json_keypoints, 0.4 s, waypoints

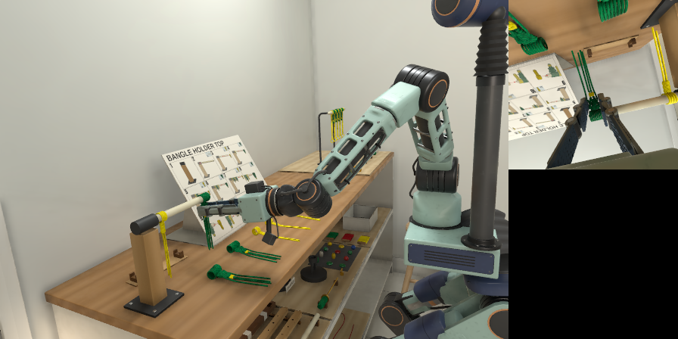R 519 468 145, 98 0 -17, 0 100 0, 24. Base. Camera -22 1160 423, 49 -85 -21, -87 -49 -8
{"arm": {"points": [400.5, 467.5, 165.5, 518.7, 445.7, 144.6, 518.7, 489.6, 144.7]}, "base": [0.0, 0.0, 0.000]}

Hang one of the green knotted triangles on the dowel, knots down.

{"arm": {"points": [400.8, 540.1, 165.6, 519.1, 530.3, 144.8, 519.0, 550.9, 144.9]}, "base": [0.0, 0.1, 0.000]}
